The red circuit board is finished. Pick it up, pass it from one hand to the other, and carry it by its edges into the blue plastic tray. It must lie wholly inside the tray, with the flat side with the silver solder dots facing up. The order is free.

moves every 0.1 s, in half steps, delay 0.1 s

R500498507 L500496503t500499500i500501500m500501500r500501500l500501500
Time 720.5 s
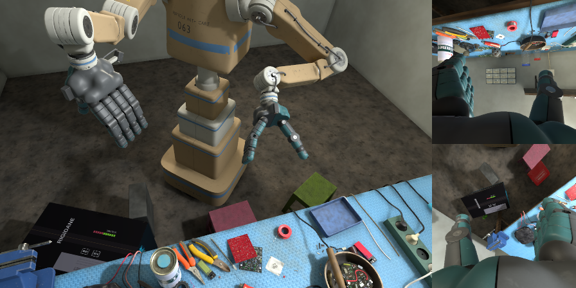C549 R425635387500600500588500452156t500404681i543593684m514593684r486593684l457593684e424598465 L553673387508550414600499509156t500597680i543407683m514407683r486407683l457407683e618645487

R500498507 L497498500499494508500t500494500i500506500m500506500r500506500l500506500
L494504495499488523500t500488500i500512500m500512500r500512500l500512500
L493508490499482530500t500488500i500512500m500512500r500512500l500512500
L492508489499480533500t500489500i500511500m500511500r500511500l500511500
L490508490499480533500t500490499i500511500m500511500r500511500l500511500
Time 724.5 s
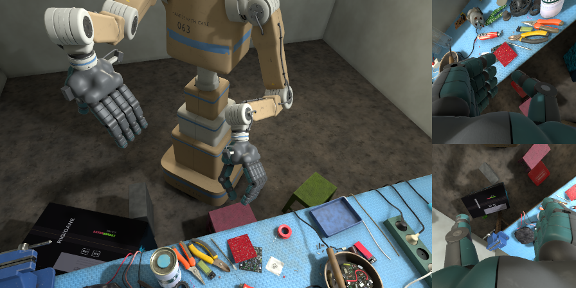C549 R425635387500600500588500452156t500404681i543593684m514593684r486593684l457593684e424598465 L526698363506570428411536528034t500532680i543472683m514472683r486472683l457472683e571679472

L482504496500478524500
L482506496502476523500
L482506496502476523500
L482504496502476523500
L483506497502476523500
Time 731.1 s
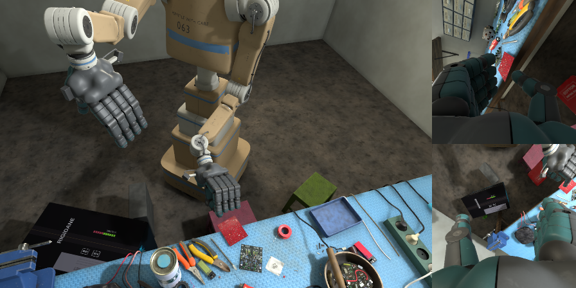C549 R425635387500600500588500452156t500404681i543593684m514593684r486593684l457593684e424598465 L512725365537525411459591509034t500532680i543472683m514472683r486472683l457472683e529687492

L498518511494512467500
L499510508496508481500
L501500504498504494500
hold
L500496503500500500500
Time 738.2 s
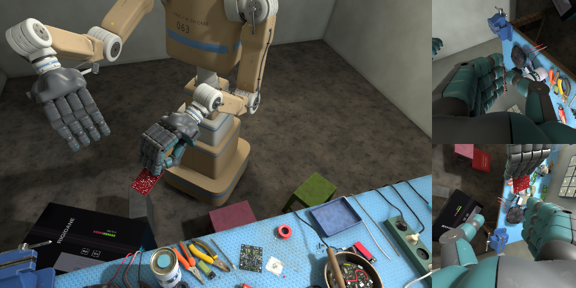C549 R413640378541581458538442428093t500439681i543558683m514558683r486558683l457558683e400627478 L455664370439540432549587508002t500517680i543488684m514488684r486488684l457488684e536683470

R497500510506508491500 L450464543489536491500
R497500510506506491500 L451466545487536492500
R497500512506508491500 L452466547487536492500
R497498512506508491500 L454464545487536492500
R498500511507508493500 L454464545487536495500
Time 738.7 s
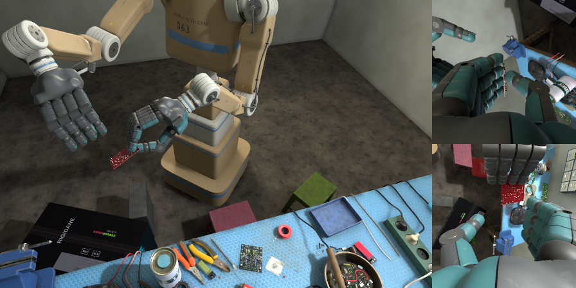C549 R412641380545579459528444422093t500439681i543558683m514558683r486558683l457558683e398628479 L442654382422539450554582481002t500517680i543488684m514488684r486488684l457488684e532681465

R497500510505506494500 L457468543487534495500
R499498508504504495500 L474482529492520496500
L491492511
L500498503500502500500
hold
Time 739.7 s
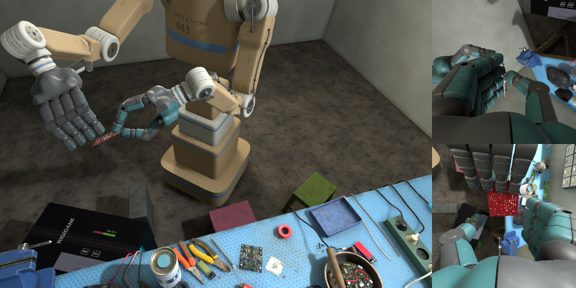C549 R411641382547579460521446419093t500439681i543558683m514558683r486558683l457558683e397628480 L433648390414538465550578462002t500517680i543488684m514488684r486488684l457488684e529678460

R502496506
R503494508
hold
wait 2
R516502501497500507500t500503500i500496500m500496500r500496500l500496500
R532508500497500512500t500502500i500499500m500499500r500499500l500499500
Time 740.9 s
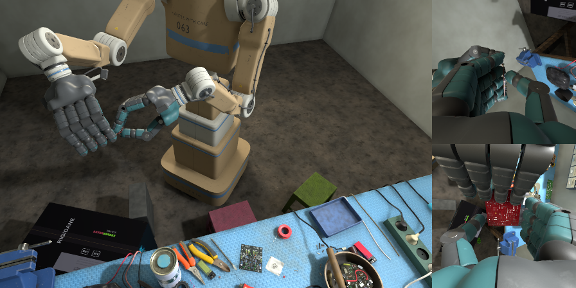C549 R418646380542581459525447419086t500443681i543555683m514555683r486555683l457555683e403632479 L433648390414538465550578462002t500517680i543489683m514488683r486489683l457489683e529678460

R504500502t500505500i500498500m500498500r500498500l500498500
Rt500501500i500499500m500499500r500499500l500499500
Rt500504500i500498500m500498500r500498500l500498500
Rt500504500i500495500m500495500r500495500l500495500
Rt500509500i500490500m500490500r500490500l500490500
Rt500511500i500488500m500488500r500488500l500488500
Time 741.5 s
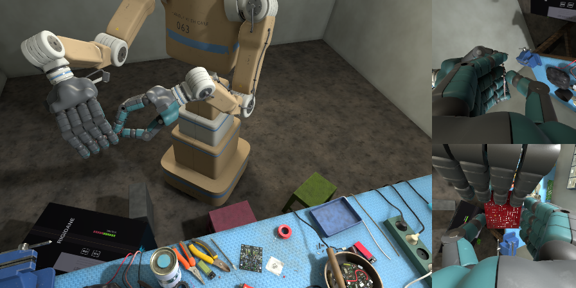C549 R419647379542581459525447419079t500446681i543552683m514552683r486552683l457552683e404633478 L433648390414538465550578462002t500517680i543489683m514489683r486489683l457489683e529678460

Rt500501500i500501500m500501500r500501500l500501500
Rt500502499i500504500m500504500r500504500l500504500
Rt500502499i500504500m500504500r500504500l500504500
Rt500506499i500498500m500498500r500498500l500498500
hold
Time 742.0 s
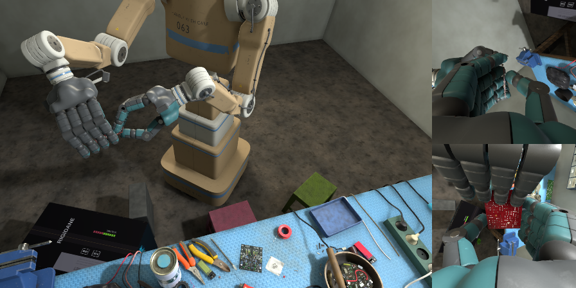C549 R419647379542581459525447419073t500450680i543549684m514549684r486549684l457549684e404633478 L433648390414538465550578462002t500517680i543489683m514489683r486489683l457489683e529678460

Rt500505500
Rt500506500i500497500m500497500r500497500l500497500
Lt500495498i500502499m500503499r500503499l500502499
Ri500497500m500497500l500497500 Lt500498500i500501500m500501500r500501500l500501500
Lt500501500i500499500m500499500r500499500l500499500
Lt500501500i500498500m500498500r500498500l500498500
Lt500502500i500498500m500498500r500498500l500498500
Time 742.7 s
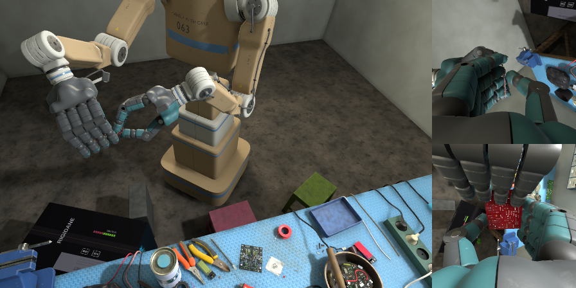C549 R418647379542581459525447419068t500452680i543546684m514546684r486546684l457546684e404633479 L433648390414538465550578462004t500518680i543488683m514488683r486488683l457489683e529678460

Lt500503500i500497500m500497500r500497500l500497500
Lt500506500i500493500m500493500r500493500l500493500
Lt500506500m500493500
Lt500503500
hold
L502496503t500502500i500497500m500497500r500497500l500497500
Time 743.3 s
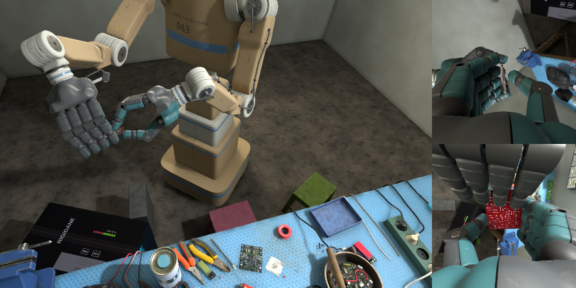C549 R419647379542581459525447419068t500452680i543546684m514546684r486546684l457546684e404633478 L433648390414538465550578462017t500524681i543481683m514481683r486481683l457481683e529678460

L513490508t500507500i500492500m500492500r500492500l500492500
L529484513t500513500i500487500m500487500r500487500l500487500
L545486515498500497500t500517500i500483500m500483500r500483500l500483500
L557496511495498493500t500520500i500482500m500482500r500482500l500482500
L568512503492498489500t500517500i500485500m500485500r500485500l500485500
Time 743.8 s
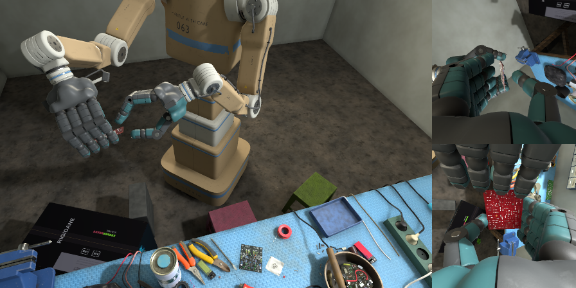C549 R419647379542581459525447419068t500452680i543546684m514546684r486546684l457546684e404633478 L441646392415539465551577461043t500535681i543466684m514466684r486466684l457466684e535678459

L574526496490498485500
L577542487488498479500
L580554482486498473500
L581560479485498472500
L582558481485498472500
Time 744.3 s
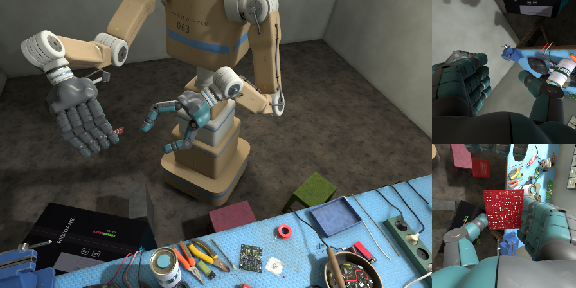C549 R419647379542581459525447419068t500452680i543546684m514546684r486546684l457546684e404633478 L462657389424549458565561454068t500548681i543454684m514454684r486454684l457454684e559676458

L583556482486498470500
L584556484486500470500
L586556486486500470500
L588554486485500469500
L590550488487500468500
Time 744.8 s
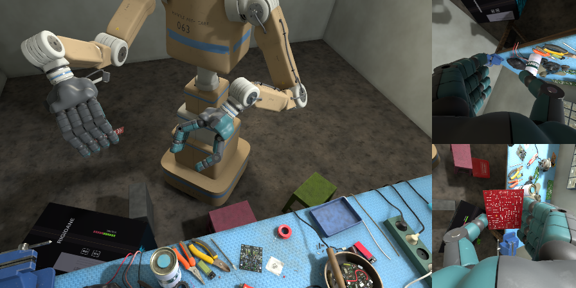C549 R419647379542581459525447419068t500452680i543546684m514546684r486546684l457546684e404633479 L485674384439562451577535448069t500549681i543454684m514454684r486454684l457454684e581670463

L591550489490500468500
L590548492490502468500
L591546494490502468500
L593544495488502467500
L594542497490504468500
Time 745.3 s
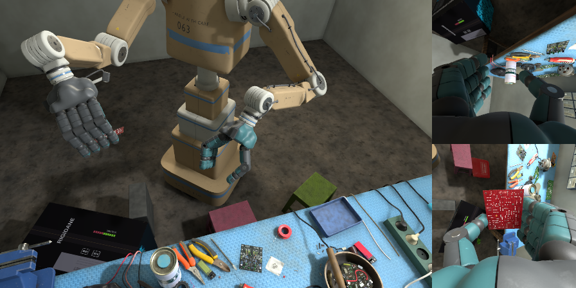C549 R419647379542581459525447419068t500452680i543546684m514546684r486546684l457546684e404632479 L511688380457572445582506444069t500549681i543454684m514454684r486454684l457454684e598661469

L598542499491504467500
L599540501491504467500
L597538502491504467500
L597536502493504466500
L598534503494506467500
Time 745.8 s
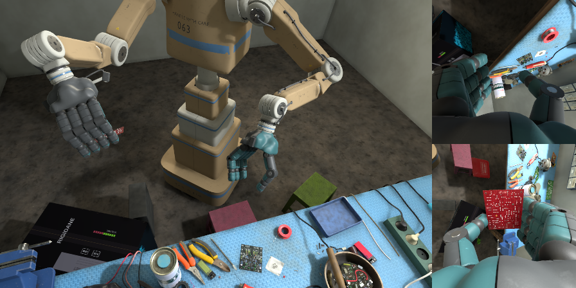C549 R419647379542581459525447419068t500452680i543546684m514546684r486546684l457546684e404632479 L537700380477577440577476440069t500549681i543454684m514454684r486454684l457454684e611650476

L600534505494506467500
L601532507496508466500
L601530507497508468500
L602528508497508468500
L601526511497508468500
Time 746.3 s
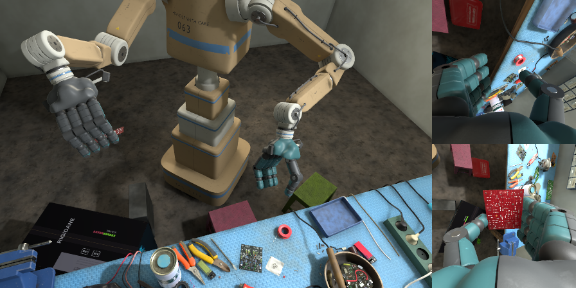C549 R419647379542581459525447419068t500452680i543546684m514546684r486546684l457546684e404632479 L565710380496579438561453436069t500549681i543454684m514454684r486454684l457454684e620639482

L601524511497508468500
L603522513500508468500
L604522514500508468500
L602520516501508470500
L603520517501510470500
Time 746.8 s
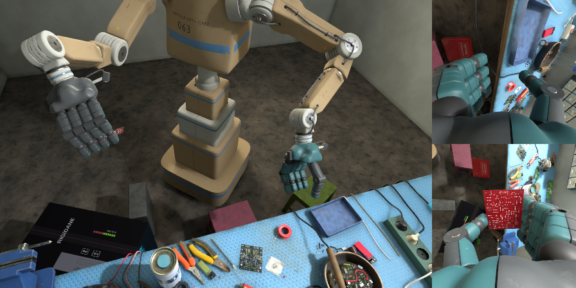C549 R419647379542581459525447419068t500452680i543546684m514546684r486546684l457546684e404632479 L593717383513577437539437432069t500549681i543454684m514454684r486454684l457454684e625631487

L596516515502510472500
L560506511502504482500
L519498506500500493500
hold
hold
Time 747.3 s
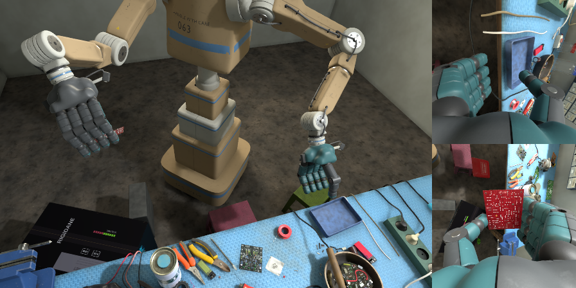C549 R419647379542581459525447419068t500452680i543546684m514546684r486546684l457546684e404632479 L610721385522574437524433430069t500549681i543454684m514454684r486454684l457454684e627627490

hold
hold
L496510473
L491526450
L488536452
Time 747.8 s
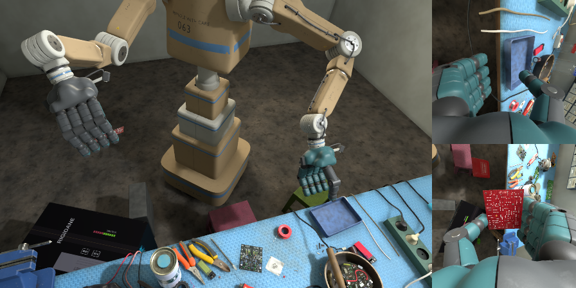C549 R419647379542581459525447419068t500452680i543546684m514546684r486546684l457546684e404632479 L609723381522574437525433430069t500549681i543454684m514454684r486454684l457454684e626630490

L493536473
L495532493
L496526508
L492516520
L492506530
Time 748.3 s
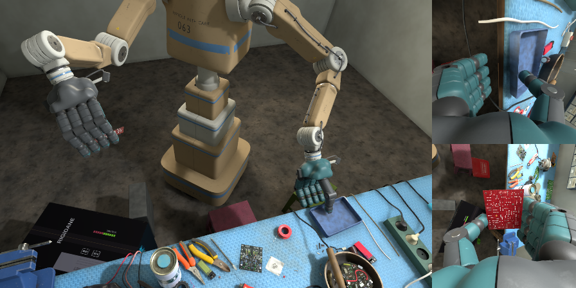C549 R419647379542581459525447419068t500452680i543546684m514546684r486546684l457546684e404632479 L608732377522574437525433430069t500549681i543454684m514454684r486454684l457454684e618646489

L490500537
L488496538
L489496540
L490496537t500500499
L490496531
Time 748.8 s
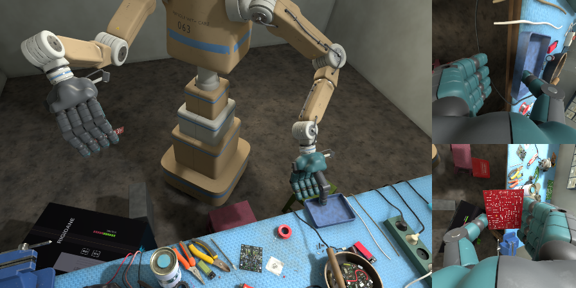C549 R419647379542581459525447419068t500452680i543546684m514546684r486546684l457546684e404632479 L605733386522574437525433430070t500550681i543454684m514454684r486454684l457454684e619646495

L491496521496500498500i500503500m500503500r500503500l500503500
L492494503488500497500i500508500m500508500r500508500l500508500
L491492487479500495500i500512500m500512500r500512500l500512500
L488488477471500491500i500512500m500512500r500512500l500512500
L484488474467500489500t500496500i500499500m500499500r500499500l500499500
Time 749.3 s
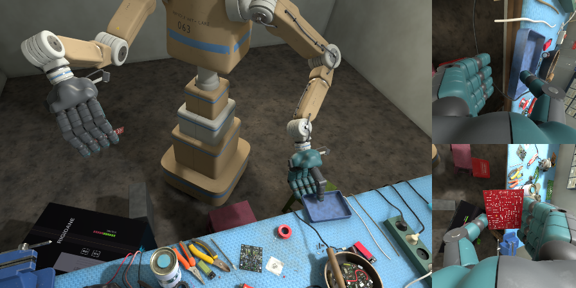C549 R419647379542581459525447419068t500452680i543546684m514546684r486546684l457546684e404632479 L603732387524566429522425437061t500550680i543462684m514462684r486462684l457462684e617649501

L479488478465502488500t500498501i500502500m500502500r500502500l500502500
L474490481465504488500t500492501i500503500m500503500r500503500l500503500
L473490483463506487500t500488501
L474492484467506489500t500488500
L481494491478504493500t500498500
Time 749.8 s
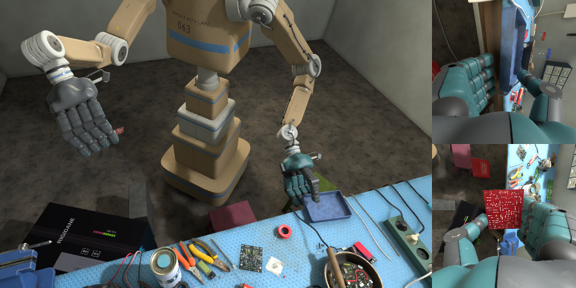C549 R419647379542581459525447419068t500452680i543546684m514546684r486546684l457546684e404632478 L597730381527539412511408463049t500542681i543468684m514468684r486468684l457468684e604664507

Lt500496498i500503499m500503499r500503499l500503499
Lt500496500i500501500m500501500r500501500l500501500
Lt500496499i500501500m500501500r500501500l500501500
Lt500499500i500501500m500501500r500501500l500501500
L500496503500506500500t500495500i500505500m500505500r500505500l500505500
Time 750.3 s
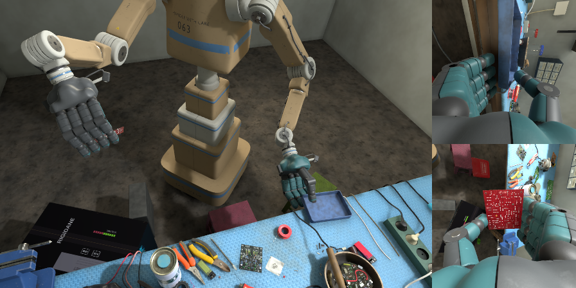C549 R419647379542581459525447419068t500452680i543546684m514546684r486546684l457546684e404632478 L595730380527532409509405469041t500537680i543470683m514470683r486470683l457470683e599668508

L500496503500512500500
L501496504500516500500i500505500m500505500r500505500l500505500
L501496504500514500500t500496500
L501496504500508500500t500496500
Lt500496500
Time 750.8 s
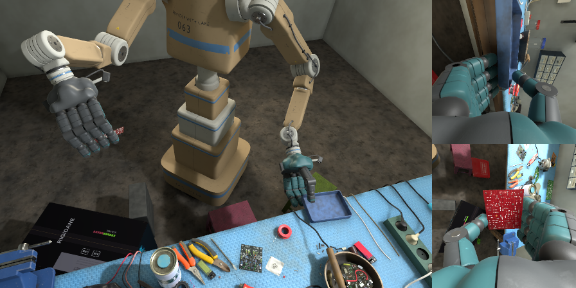C549 R419647379542581459525447419068t500452680i543546684m514546684r486546684l457546684e404632478 L595730380517532407506405468031t500532680i543475683m514475683r486475683l457475683e603665509

Lt500501500
Lt500498500i500501500m500501500r500501500l500501500
Li500502500m500502500r500502500l500502500
Lt500496500i500504500m500504500r500504500l500504500
Lt500496500i500504500m500504500r500504500l500504500
Lt500496500i500504500m500504500r500504500l500504500
Lt500496500i500504500m500504500r500504500l500504500
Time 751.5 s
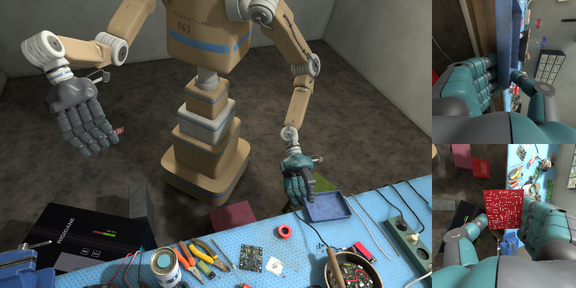C549 R419647379542581459525447419068t500452680i543546684m514546684r486546684l457546684e404632478 L595730380517532407506405468022t500527680i543479683m514479683r486479683l457479683e603664509

Lt500496500i500504500m500504500r500504500l500504500
Lt500496500i500504500m500504500r500504500l500504500
Lt500496500i500504500m500504500r500504500l500504500
Lt500496500i500504500m500504500r500504500l500504500
Lt500496500i500504500m500504500r500504500l500504500
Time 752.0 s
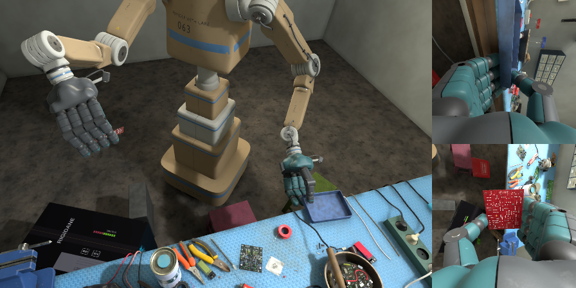C549 R419647379542581459525447419068t500452680i543546684m514546684r486546684l457546684e404632478 L595730380517532407506405468012t500523680i543484683m514484683r486484683l457484683e603664509

Lt500496500i500504500m500504500r500504500l500504500
Li500505500m500505500r500505500l500505500
Lt500501500i500499500m500499500r500500501l500505500
Lt500501500i500501500m500501500r500501500l500502500
Lt500497499
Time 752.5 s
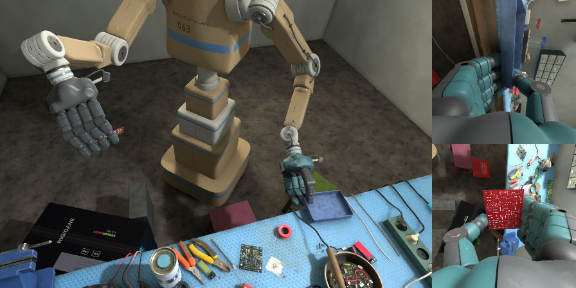C549 R419647379542581459525447419068t500452680i543546684m514546684r486546684l457546684e404632478 L595730380517533407506405468006t500520680i543489684m514489684r486489684l457489684e603664509

Lt500493498i500502499m500502499r500502499l500502499
Lt500491497i500503499m500503499r500503499l500503499
Lr500503498l500503498
Lt500494498i500504498m500504498r500504498l500504498
Lr500504498
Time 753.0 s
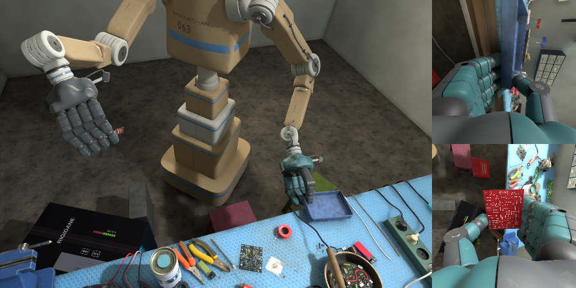C549 R419647379542581459525447419068t500452680i543546684m514546684r486546684l457546684e404632478 L595730380517533407506405468001t500516679i543489683m514489683r486489683l457489683e603664509

Ll500503499
Li500503499m500503499
R496498505 L499494506r500503499
R488504511501504502500 L495484521
R479512515504510502500 L490472537
R473518517506512501500 L480466548500502500500
R472520515506512501500 L473468551500506500500
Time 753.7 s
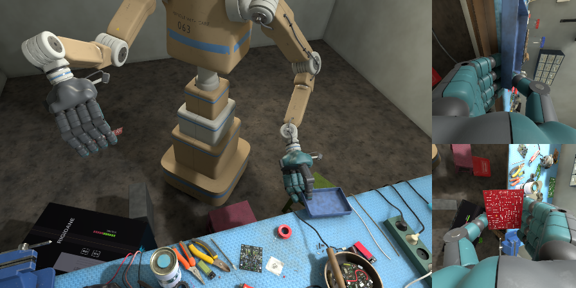C549 R416649380540582459523448418068t500452680i543546684m514546684r486546684l457546684e403634480 L594727384517533407506406468001t500516679i543490683m514490683r486490683l457490683e605662513

R472522515506512501500 L464474546500514500500
R472520513505514504500 L453480534502522499500
R472520513505512504500 L442486519503530498500
R474522511507512503500 L434488508503536498500
R472524513507512503500 L430488501503538498500
